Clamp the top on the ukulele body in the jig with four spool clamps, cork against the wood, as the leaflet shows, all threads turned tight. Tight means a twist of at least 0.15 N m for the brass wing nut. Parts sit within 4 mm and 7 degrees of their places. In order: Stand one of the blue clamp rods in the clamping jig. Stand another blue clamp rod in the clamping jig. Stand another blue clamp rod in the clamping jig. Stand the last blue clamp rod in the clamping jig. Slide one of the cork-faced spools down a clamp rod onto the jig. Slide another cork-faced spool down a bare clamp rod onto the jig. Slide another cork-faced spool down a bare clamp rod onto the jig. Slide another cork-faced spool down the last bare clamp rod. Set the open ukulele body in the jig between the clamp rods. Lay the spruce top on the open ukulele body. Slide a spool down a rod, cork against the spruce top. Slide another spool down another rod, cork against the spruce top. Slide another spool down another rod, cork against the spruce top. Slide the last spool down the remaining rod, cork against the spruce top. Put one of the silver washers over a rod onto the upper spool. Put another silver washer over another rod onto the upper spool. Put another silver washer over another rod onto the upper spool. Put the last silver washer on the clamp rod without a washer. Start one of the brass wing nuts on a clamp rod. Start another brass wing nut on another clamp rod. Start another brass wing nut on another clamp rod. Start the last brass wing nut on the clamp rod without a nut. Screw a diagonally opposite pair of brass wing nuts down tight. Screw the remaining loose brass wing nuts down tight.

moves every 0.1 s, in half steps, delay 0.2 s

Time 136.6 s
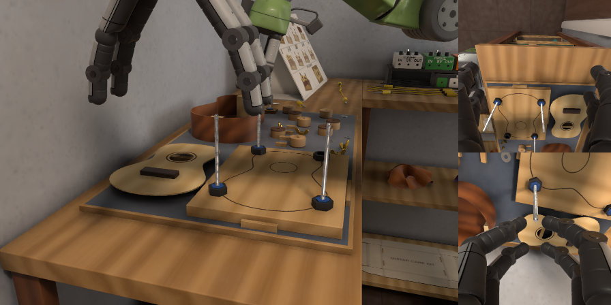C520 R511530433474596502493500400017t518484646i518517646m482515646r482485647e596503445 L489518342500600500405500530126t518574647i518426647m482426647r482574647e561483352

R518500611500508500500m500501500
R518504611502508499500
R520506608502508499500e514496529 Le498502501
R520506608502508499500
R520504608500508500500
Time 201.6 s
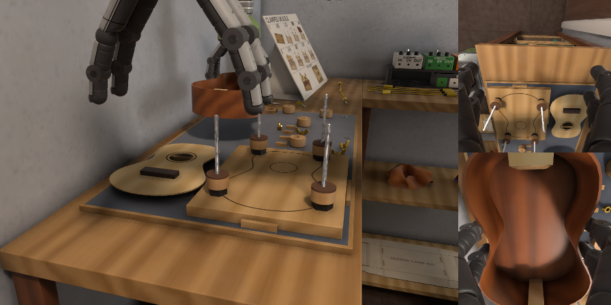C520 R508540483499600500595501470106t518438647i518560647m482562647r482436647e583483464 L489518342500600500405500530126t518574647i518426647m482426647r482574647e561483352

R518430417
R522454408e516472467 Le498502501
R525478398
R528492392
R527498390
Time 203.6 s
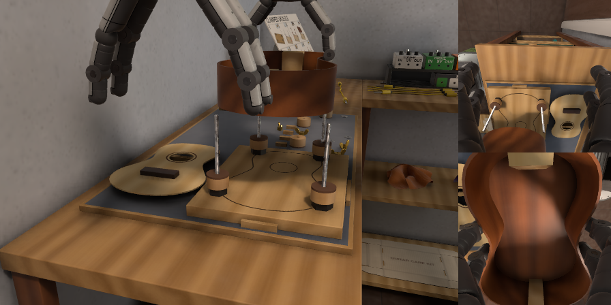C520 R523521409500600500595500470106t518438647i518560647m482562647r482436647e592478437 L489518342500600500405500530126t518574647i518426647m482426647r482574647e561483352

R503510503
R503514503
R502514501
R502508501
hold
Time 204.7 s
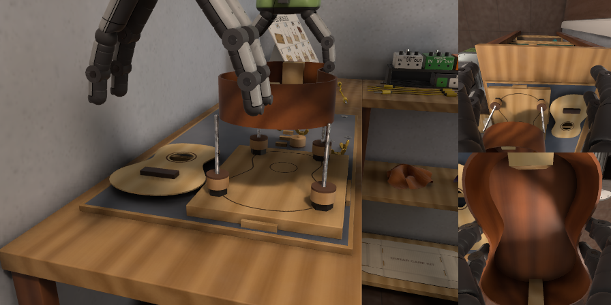C520 R524525409501600499595499470106t518438647i518560647m482562647r482436647e593481437 L489518342500600500405500530126t518574647i518426647m482426647r482574647e561483352

R502560501
R502558501
R504554501
R504542501
R502526501
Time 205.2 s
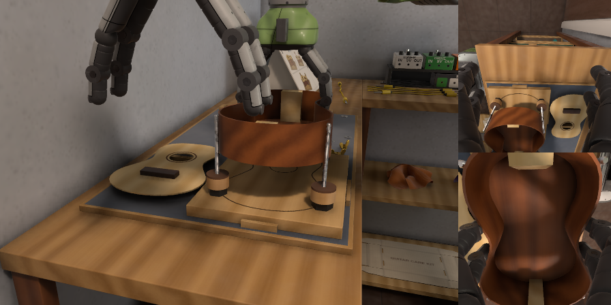C520 R524539409501600499595499470106t518438647i518560647m482562647r482436647e594489438 L489518342500600500405500530126t518574647i518426647m482426647r482574647e561483352

R502512501
hold
hold
hold
hold
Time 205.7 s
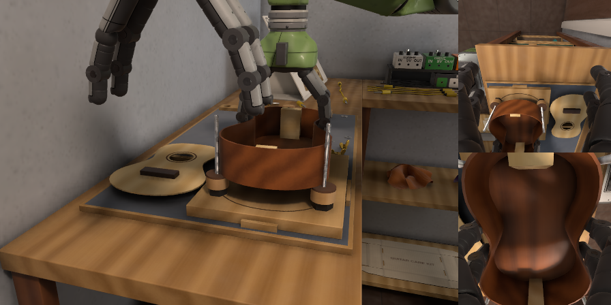C520 R524546409501600499595499470106t518438647i518560647m482562647r482436647e595492438 L489518342500600500405500530126t518574647i518426647m482426647r482574647e561483352

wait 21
Rt501514502i499478501m499476502r499523502
Ri499478501m499476502r499523502
Ri499478502m499476502r499523503
Ri499478502m499476502r499523503
Ri499478502m499476502r499524503
Ri499478501m499477502r499524502
Ri499478501m499477502r499524502
Ri499478501m499477502r499524502
Ri499478501m499477502r499524502
Ri499478501m499476502r499524502
Ri499478501m499476502r499523502
Ri499478501m499476502r499524502
Ri499478501m499477502r499524502
Ri499478501m499477502r499524502
Ri499478501m499477502r499524502
Ri499478501m499476502r499524502
Ri499478501m499476502r499524502
Ri499478501m499477502r499524502
Ri499478501m499477502r499524502
Ri499478501m499477502r499524502
Ri499478501m499476502r499524502
Ri499478501m499476502r499524502
Ri499478501m499477502r499524502
Ri499478501m499477502r499524502
Ri499478501m499477502r499524502
Ri499478501m499476502r499524502
Ri499478501m499476502r499524502
Ri499478501m499477502r499524502
Ri499478501m499477502r499524502
Ri499478501m499477502r499524502
Ri499478501m499476502r499524502
Ri499478501m499476502r499524502
Ri499478501m499477502r499524502
Ri499478501m499477502r499524502
Ri499478501m499477502r499524502
Ri499478501m499477502r499524502
Ri499478501m499476502r499524502
Ri499478501m499476502r499524502
Ri499478501m499477502r499524502
Ri499478501m499477502r499524502
Ri499478501m499477502r499524502
Ri499478501m499477502r499524502
Ri499478501m499477502r499524502
Ri499478501m499477502r499524502
Ri499478501m499477502r499524502
Ri499478501m499477502r499524502
Ri499478501m499477502r499524502
Ri499478501m499477502r499524502
Ri499478501m499477502r499524502
Ri499478501m499477502r499524502
Ri499478501m499477502r499524502
Ri499478501m499477502r499524502
Ri499478501m499477502r499524502
Ri499478501m499477502r499524502
Ri499478501m499477502r499524502
Rt501512502i499481502m499480502r499520503 L503498503t500498500i500502500m500502500r500498500
Rt500505501i500492501m500492501r500508501 L498502525t500495500i500505500m500505500r500495500
R502500501500502500500t500499500i500501500m500501500r500499500 L494508555t500495500i500505500m500505500r500495500
Rt500499500r500499500 L490514583t500496500i500505500m500505500r500495500
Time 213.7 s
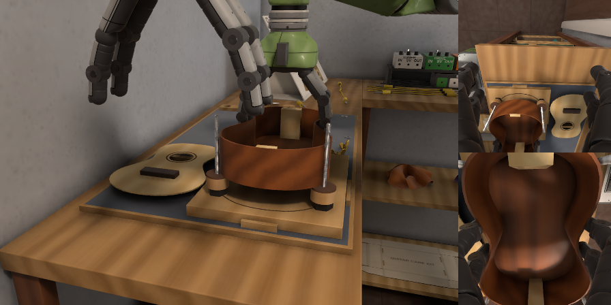C520 R524546409500600499595499470106t519438647i518560647m482562647r482436647e595492438 L489518342500600500405500530126t518574647i518426647m482426647r482574647e561483352

Rt500499500i500502500m500502500r500499500 L487518601t500497500i500504500m500504500r500496500
R502498501498498501500t500498500i500502500m500502500r500498500 L486518607t500497500i500503500m500503500r500497500
R502494501t500496500i500505500m500505500r500496500 L486518607t500499501i500503501m500503501r500497501
R503472503t500493500i500508500m500507500r500493500 L486518607t500490503i500517503m500517503r500483503
R504446509t500495500r500496500 L486518607t500499500i500500499m500500499r500500499
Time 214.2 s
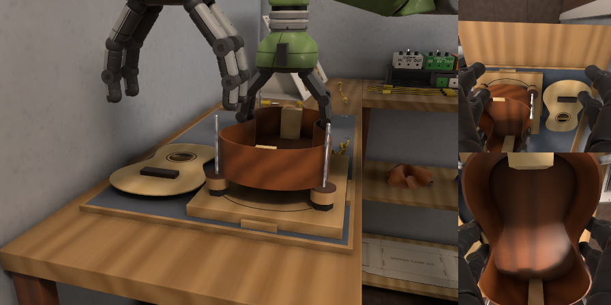C520 R524546409500600499595500470111t518435647i518563647m482564646r482434646e595492438 L486522363500600500405500530116t518567647i518434647m482434647r482566647e559485360

R511432534500502500500r500499500 L486518607t500493500i500510501m500510501r500490501
R521432567 L487520609t500504498i500492498m500492498r500508498
R530450591501504498500 L488528604
R533470603501506498500 L488540598
R534496607502506499500e542490537 L490556587
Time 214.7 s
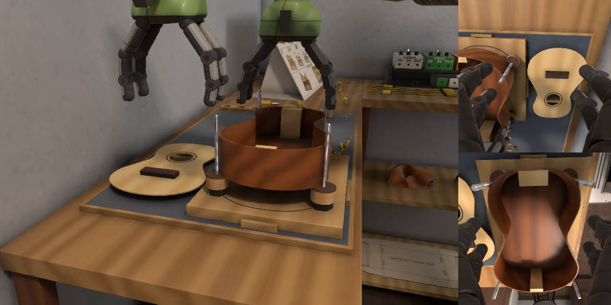C520 R526533416500600499595500469126t518429647i518571647m482571646r482429647e598488441 L482528391501600500405501530102t518560648i518442648m482442648r482558648e553486371

R532514609502504499500 L489570579
R532526607502504499500 L490576573
R531528605502504499500 L489578571
R533532605502504499500 L492574558
R533532605502506499500 L495566543
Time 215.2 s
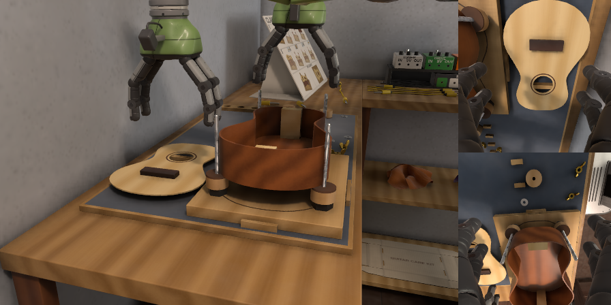C520 R534533443500600499594500465126t518429647i518571647m482571646r482429647e609487450 L479543414501600499405501530113t518565647i518436647m482436647r482564647e548487382

R533532605502506499500 L499542521
R533532603502504499500 L502516506
R533530603502504499500 L501502498
R531530604502506499500
R528528592
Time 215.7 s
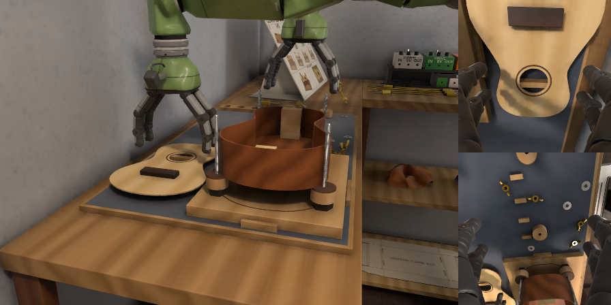C520 R542541471500600499592500461126t518429647i518571647m482571646r482429646e617490455 L477557424500600500405501530113t518565647i518436647m482436647r482564647e545487388

R524524578 L501498498500498500500
R515514550504502499500
R507504519
hold
hold
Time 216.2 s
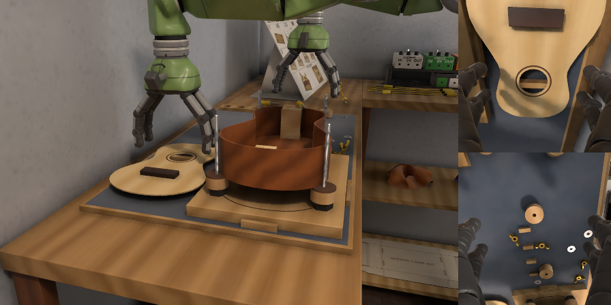C520 R548548493500600499591500458126t518429647i518571647m482571646r482429646e617492458 L477557424500600500404500529113t518565647i518436647m482436647r482564647e545487387

hold
hold
R499498498
R499498496
hold
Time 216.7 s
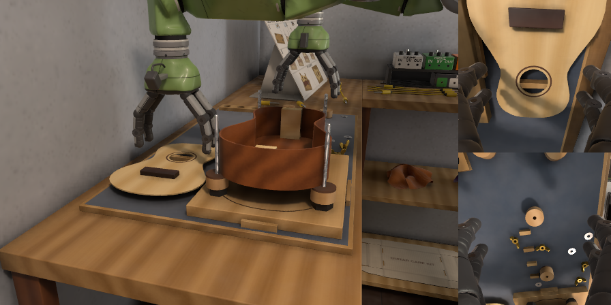C520 R549548493500600500591500458126t518429647i518571647m482571646r482429646e617492458 L477557424500600500404500529113t518565647i518436647m482436647r482564647e545487387

hold
hold
L504516499
L504534499
R500500500 L504542499
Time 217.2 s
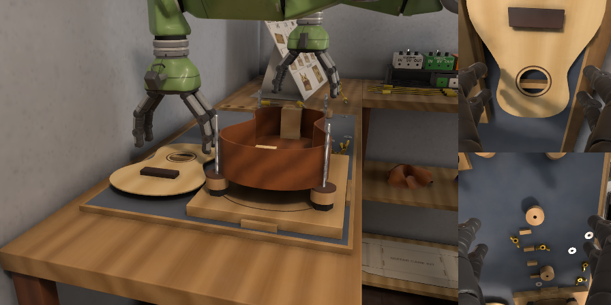C520 R548548493500600500591500458126t518429647i518571647m482571646r482429646e617492458 L477557424500600500404500529113t518565647i518436647m482436647r482564647e545487387

L502538499
L501524498501502502500
hold
hold
hold
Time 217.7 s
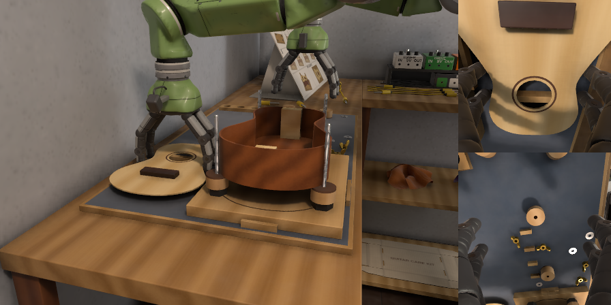C520 R548548493500600500591500458126t518429647i518571647m482571646r482429646e617492458 L477566424500600500405500530114t518565647i518435647m482435647r482565647e544487388

hold
Rt500503500i500498500m500496500r500503500 Lt500496500i500502500m500503500r500497500
Rt500508500i500492500m500491500r500509500 Lt500494500i500505500m500505500r500495500
Rt500512500i500489500m500488500r500512500 Lt500498500m500501500r500500499
Rt500510500i500489500m500488500r500512500 Lt500497501i500505502m500506502r500495502
Rt500507500i500489500m500488500r500512500 Lt500493502i500511503m500512503r500489503
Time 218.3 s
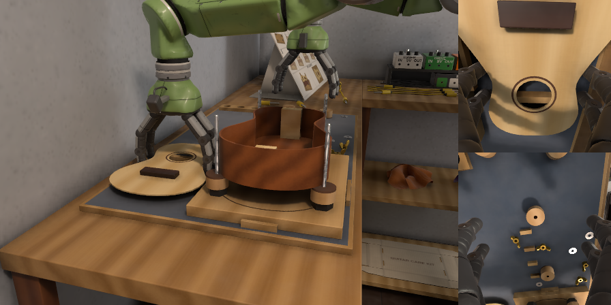C520 R548548493500600500591500458120t518432647i518568647m482567647r482432647e617492458 L477566424500600500405500530111t518563647i518436646m482436646r482564646e544488388

Rt500505500i500489500m500488500r500512500 Lt500489502i500515503m500517503r500483503
Rt500505500i500489500m500488500r500512500
Rt500506500i500489500m500488500r500512500 Lm500515502
Rt500507500i500489500m500488500r500512500
Rt500508500i500489500m500488500r500512500
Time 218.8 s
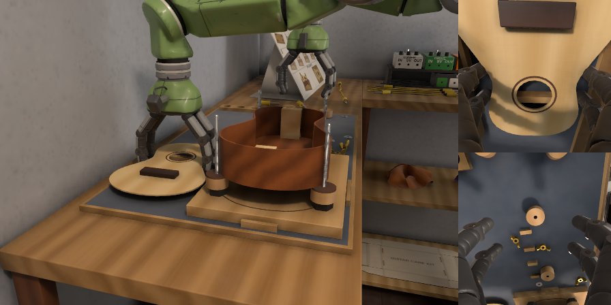C520 R548548493500600500591500458089t518445647i518550647m482549646r482451647e617492458 L477566424500600500405500530109t518562647i518438647m482437647r482563647e544488388

Rt500509500i500489500m500488500r500512500
Rt500509500i500488500m500488500r500512500
Rt500509500i500488500m500489500r500511500
Rt500511500i500489500m500495500r500505500
Rt500512500i500494500m500496500r500504500
